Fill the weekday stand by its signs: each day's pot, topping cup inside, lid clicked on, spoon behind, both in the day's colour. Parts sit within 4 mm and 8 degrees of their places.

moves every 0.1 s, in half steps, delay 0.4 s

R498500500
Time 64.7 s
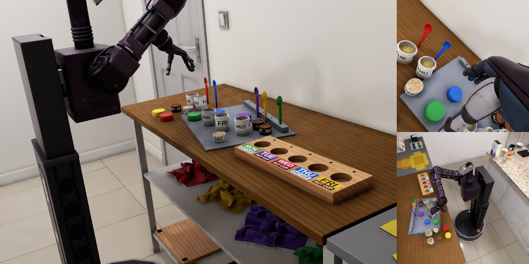C520 R474584669500600500588500548080t513490603i518589604m503590605r489590602l476588586e478515599

hold
Ri501500500r500491501l500498501
Rm501500500r500464495l502480506
Ri502500500m502500500r502447473l505455497
Rr502458456l506449473
Rr502481463l503469461
Rl502491469
Rl500500489
Rr500501496l501500496
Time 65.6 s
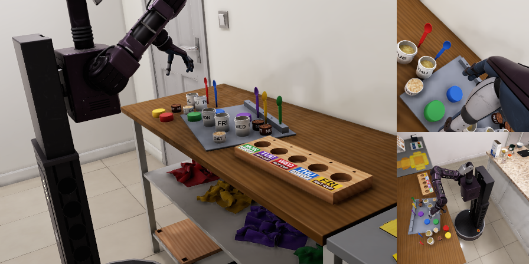C520 R474584669500600500588500548080t513490603i519589604m505590605r490542586l480553589e478515599

R498494500r500500498
R498480500r500500498e500482500
R498462500r500500499l500500499e500464500
R498448502e500452500
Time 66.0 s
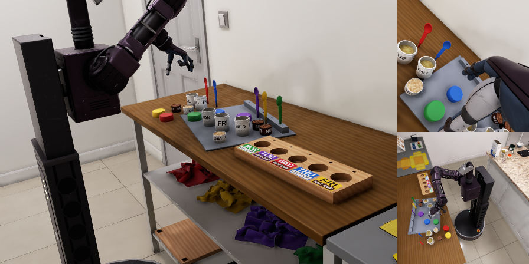C520 R474584669500600500588500548080t513489603i520589604m505590605r491533558l482532553e478515599

R498446502e498450500
R498452500e500454500
R498468500e502462502
Re501480504
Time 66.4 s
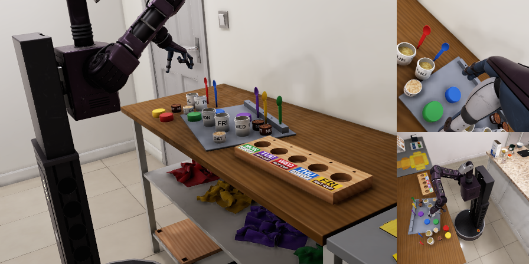C520 R474579669500600500588500548080t513489603i520589604m505590605r492533556l482533550e478509599

hold
hold
hold
hold
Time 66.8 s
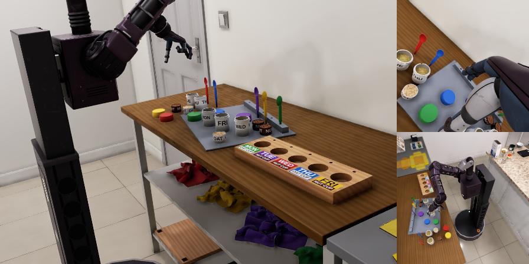C520 R474571669500600500588500548080t513489603i520589604m505590605r492534556l482533550e478501599

hold
R499500504500498500500
R499502518500494500500
R500508540500486500500e511530520
R503514563500478502500e518552533
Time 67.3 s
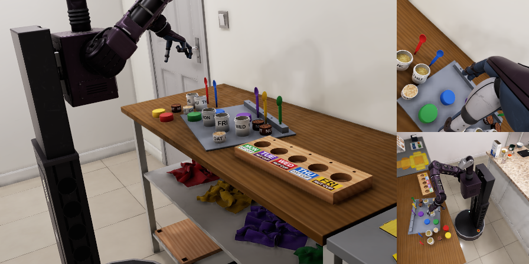C520 R474571669500600500588500548080t513489603i520589604m505590605r492534556l482533550e478501599

R509524582500472502500e522574542
R517534593500468500500e520590547
R525546596500466498500e515606551
R534560590498468498500e509618550
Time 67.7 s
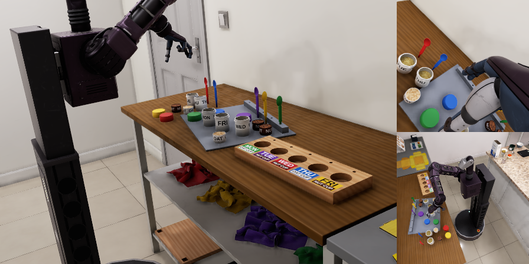C520 R474573676499600500583501556080t513489603i520589604m505590605r492534556l482533550e480507603

R542576575497470495500e502622543
R546592557493474495500e492626539
R548602535489480494500e483614532
R542604516484484496500
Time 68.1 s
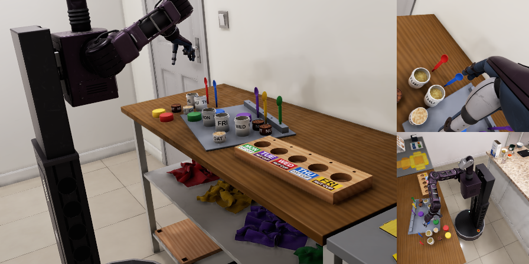C520 R479581694499600498569502572080t513489603i520589604m505590605r492534556l482533550e482526613

R532598501484486496500e477584517
R521582493486490496500e480570513
R514562490488494498500e481552507
R507532493
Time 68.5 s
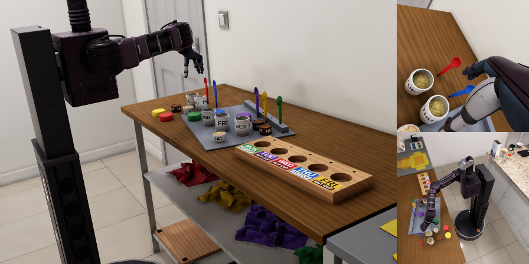C520 R488600702503599490558507581080t513489603i520589604m505590605r492534556l482533550e479548620

R501510496
hold
hold
hold
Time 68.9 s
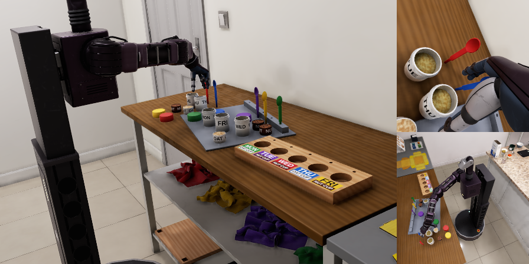C520 R492613701504598482553513583080t513489603i520589604m505590605r492534556l482533550e476559622

hold
hold
R498496500
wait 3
R496510497t500505501i500492501m500495500
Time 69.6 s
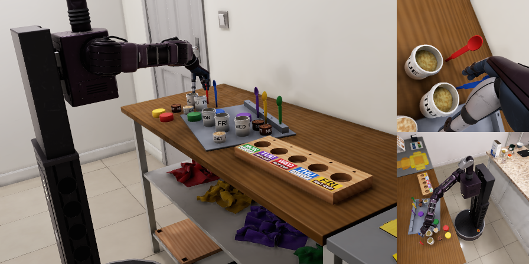C520 R492613701505598482554513583080t513489603i520589604m505590605r492534556l482533550e476559621

R494520497500500498500
R495524495t500505501i500494500m500495500
R496522497t500506500i500495500m500495500
R498520498t500506500i500495500m500495500
R496520497t500505500i500494500m500495500
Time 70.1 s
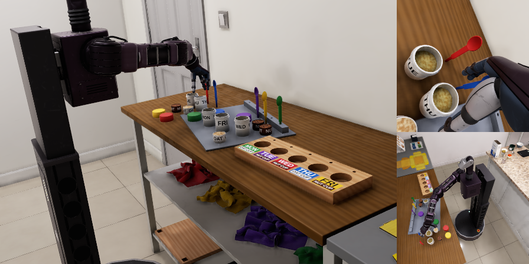C520 R492614701505598482554513583080t513492604i520584605m505587605r492534556l482533550e476560621

R496518497500502500500t500505500i500495500m500495500
R498516500t500505500i500495500m500495500
R498514500t500505500i500495500m500495500
R498514500t500505500i500501500m500495500
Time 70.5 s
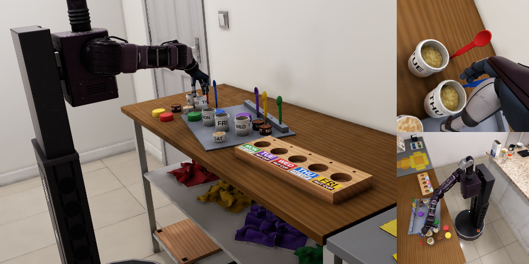C520 R492619700505598482554512583066t513500604i520577605m505581605r492534556l482533550e475562621

R498512500t500505500i500502500m500495500
R498510500t499500500m500495500
Rt500498500m500495500
Rm500495500
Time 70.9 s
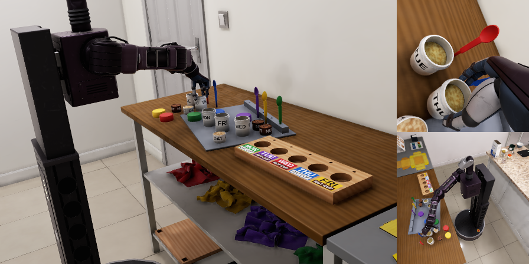C520 R491622700505598482554512583055t513505604i520571605m505574605r492534556l482533550e474564622

Rm500495500
Rm500495500
Rt500505500i500498500m500499499
Rt500512500i500495500m500497499r500500498l500500498
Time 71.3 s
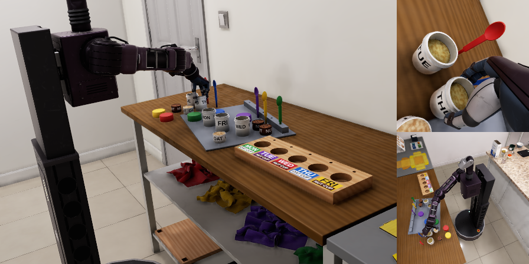C520 R491624700505598482554512583053t512506604i520573605m505568605r492534556l482533550e473564622

Rt501518499i500492500m500495498l501500498
Rt500514499m500492498r500500497l501500498
Rt500514498i499492499m500488497l501500498
Rr500500498
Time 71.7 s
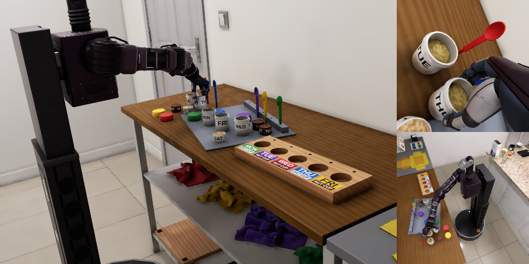C520 R491624700505598482554512583051t513506604i520572605m505566605r492534555l482533550e473564622

Rt500514498r500500498l500500498
R498488498t500515498i500494500m500489498r500500498l500500498
R498472498
R503448490r500500498l500501498
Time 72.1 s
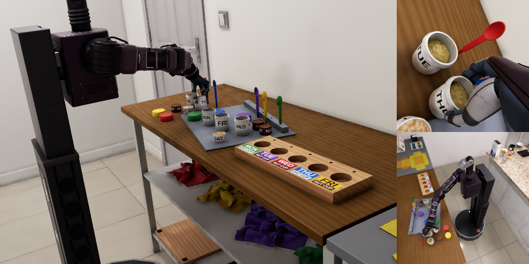C520 R491624700505598482554512583045t513509604i520568605m505566605r492533552l483533547e473564622

R507430477
R519420452500502500500
R530424430502506500500r500501499l500501499
R539436411502510500500
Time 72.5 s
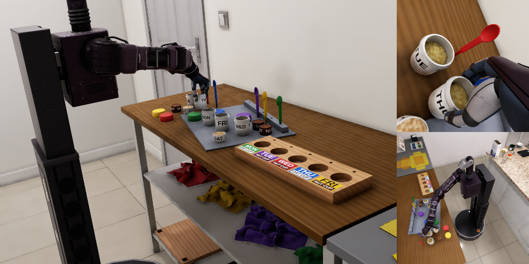C520 R492619700505598482554512583045t513509604i520568605m505566605r492533550l482533545e476562621

R543450399502512500500
R546464391502514500500
R548474388502516500500r500501499l500501499
R548484388502516500500
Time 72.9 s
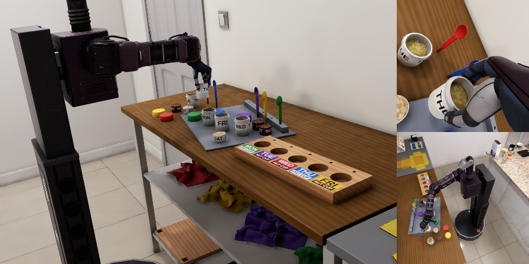C520 R497605688505598483557511581045t513509604i520568605m505566606r492534548l482534544e490553608

R548488388500518502500
R548494388502518502500
R548496390502520500500r499501499
R548498390502520498500
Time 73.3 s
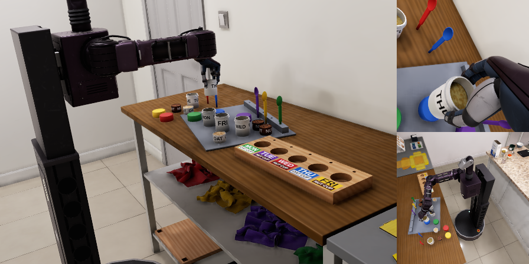C520 R507599666503599485565509575045t513509604i520568605m505566606r492535548l482535543e502549588

R548498390502522500500
R548500390502522500500
R548500390502522500500
R548498390502522498500
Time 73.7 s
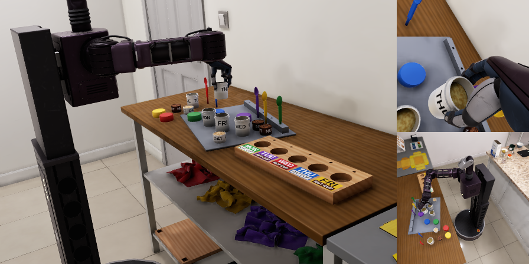C520 R517598645501599487574508567045t513509604i520568605m505566606r491536547l482535543e507548567

R546498391502522498500
R546498391502524498500
R546498391502524498500
R548498392504524499500
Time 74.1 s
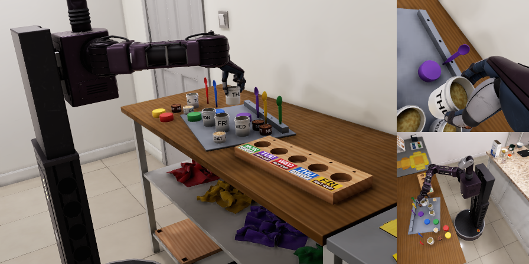C520 R527598623500599489583506555045t513509604i520568605m505566606r491536547l481535543e507549546

R548498392505522497500
R548498390503522496500
R546498389502522498500
R546498391502522498500
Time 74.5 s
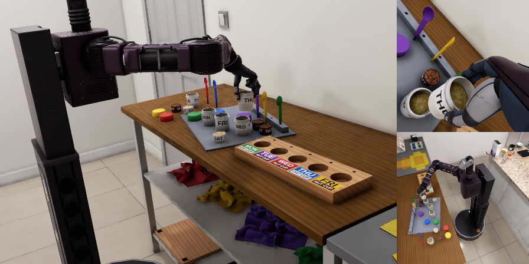C520 R537598601499600492591504541045t513509604i520568605m505566606r491536547l481535543e501549529

R548498392502522498500
R548498392503520496500
R548498392501520496500
R546500391501520496500
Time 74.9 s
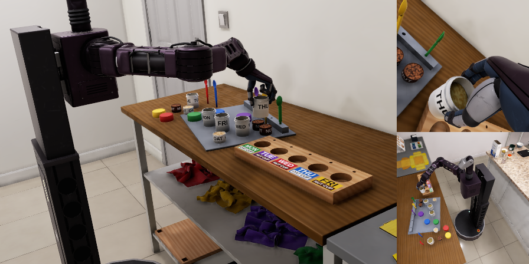C520 R547598579499600494596502527045t513509604i520568605m505566606r491536547l481535543e494549515

R547500394502518498500
R548502392502518498500
R548504392501516496500
R545508393501514496500
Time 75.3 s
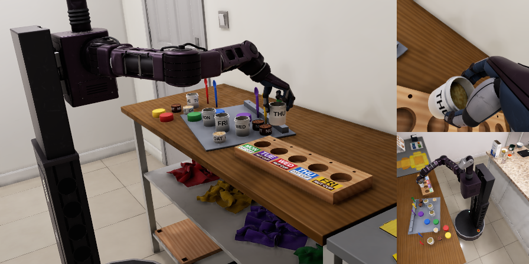C520 R557599558500600496599500513045t513509604i520568605m505566606r491536547l481535543e487550507

R545512393501512496500
R542518401500512498500
R539526413500508498500
R529532437e518496515
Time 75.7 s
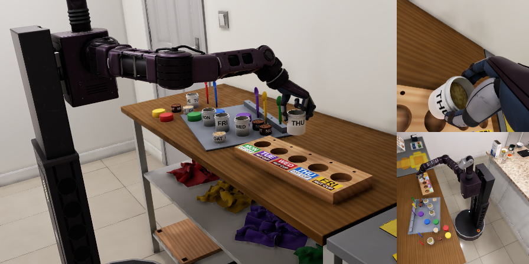C520 R568600533501600498600499501045t513509604i520568605m505566606r491536547l481535543e484550503

R515536466498502498500
R506526487e513488510
hold
R498500502
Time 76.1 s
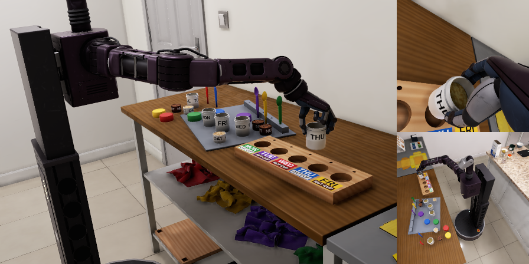C520 R575605518502600498600498497045t513509604i520568605m505566606r491536547l481535543e486551505

hold
hold
hold
hold
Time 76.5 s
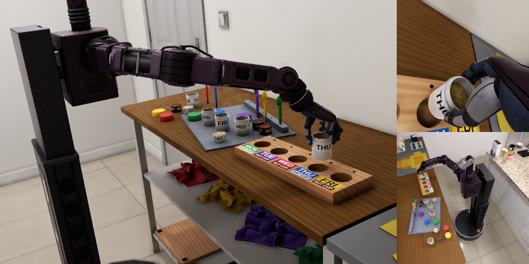C520 R576609516503600498600497496045t513509604i520568605m505566606r491536547l481535543e487549507

R497498504
hold
hold
R497496504
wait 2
R488502500
R480508497498500498500
R482526497t501515498
R490544499
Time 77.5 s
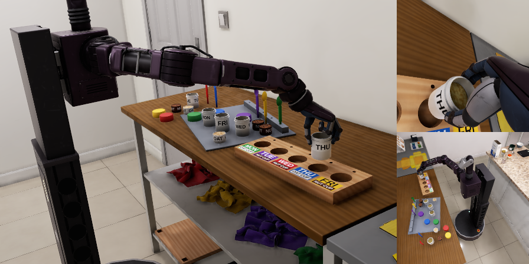C520 R576609517502600498600498496045t513509604i520568605m505566606r491536547l481535543e487549506

R495546503
R497536504
R498524502
R498518502
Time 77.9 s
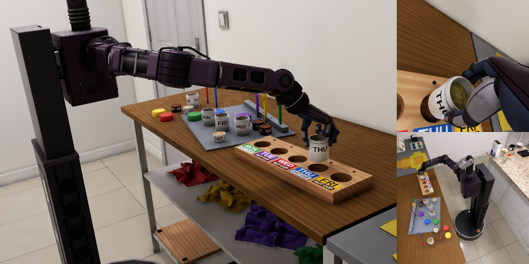C520 R573612516503600497600496496045t513509604i520568605m505566606r491536547l481535543e486550505

R498512502
R498508502
R498504502
hold
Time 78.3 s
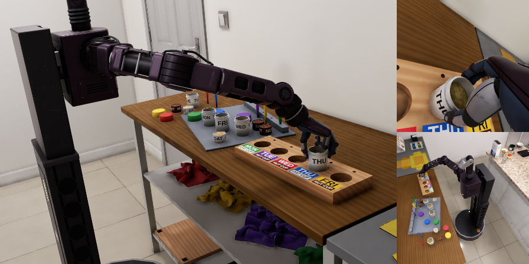C520 R573620516503600497600497496045t513509604i520568605m505566606r491536547l481535543e487552507

hold
hold
R498498502t500508500i499497500m500495499
Rt500501500i500499500m500499500
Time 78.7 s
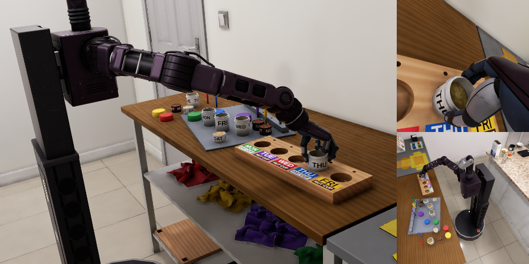C520 R573622516503600497600497496045t513509604i520568605m505566606r491536547l481535543e487553507

Rt500498500i500502500m500502500
R496496501t500496500i500504500m500504500
R496486501t500491500i500511500m500513500r500500501l500500501
R495474503i500509500r500498505l501498503
R488464514500498500500t500496500m500507499r500499504l501498505
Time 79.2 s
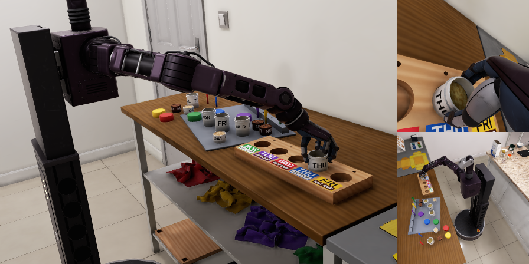C520 R573622516503600497600497496048t513507604i520569605m505567606r491536547l481535543e487553507

R476460529500496500500r501498504l500499503
R456466554500490500500r500500504
R439478576500484500500r500500504l500500501
R429490589500478502500
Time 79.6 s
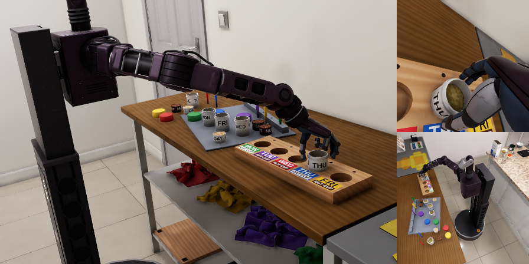C520 R573618517503600497600497496067t513499604i520579605m505579606r491534550l482534546e486552505

R426494593502474502500l500500501
R427498591502472502500l500500501
R426498593502470502500l500500501
R426500593502468502500
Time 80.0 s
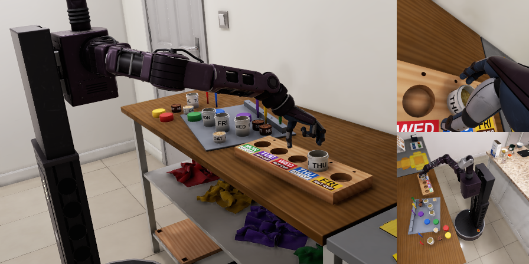C520 R562613530504600497600496506067t513499604i520579605m505579605r491534555l482534548e480550500

R426500593502468502500l501500501
R424500592501466504500
R426500593501466504500
R426502593502466502500l500499501
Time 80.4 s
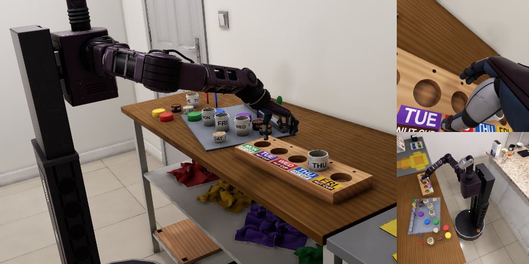C520 R548612547504600498597497526067t513499604i520579605m505579605r491534555l481534549e477550498

R428504593500468502500
R429504591500470502500
R428506593501470504500e540498532
R429510591502474502500e543498540
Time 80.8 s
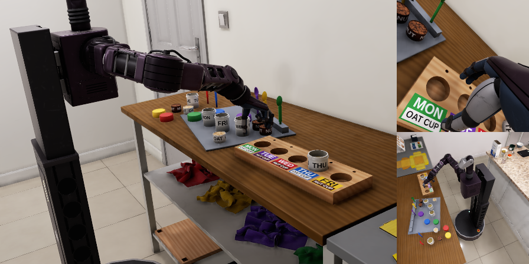C520 R533612565502600500588498547067t513499604i520579605m505579605r491534555l482533549e478550499

R431512589500476502500e548502549
R434518582500482502500e547512555
R444524569500486502500e541516552
R461530545e529514538
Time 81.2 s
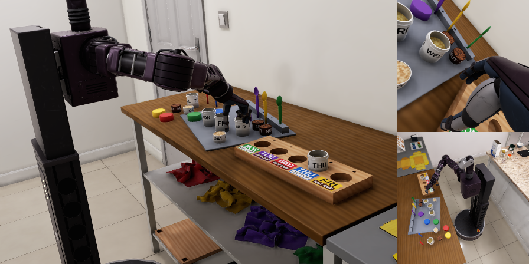C520 R519614583501600500577499563067t513499604i520579605m505579605r491534555l482533550e486550505

R481530523
R493520509
hold
hold
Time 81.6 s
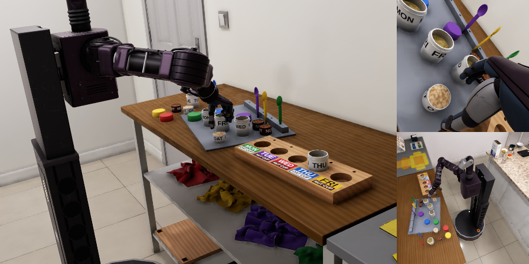C520 R508618596500600499571500571067t513499604i520579605m505579605r491534555l482533550e494553515

hold
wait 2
R500502500
hold
R500500500
